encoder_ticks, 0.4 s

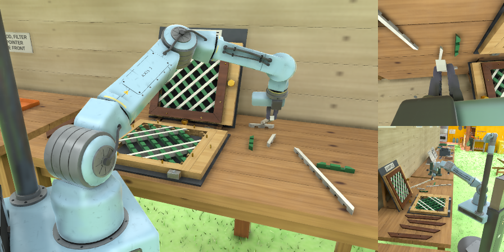R joints -35 61 -61 73 49 84 72, 720 121 163, 22 27 -94, -79 62 0, 11. Torso joints 517. Base. Camera -24 -606 524, 45 81 -37, 87 -49 0
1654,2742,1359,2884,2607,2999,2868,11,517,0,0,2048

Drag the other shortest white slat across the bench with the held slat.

1644,2719,1361,2942,2609,2982,2836,0,517,0,0,2048
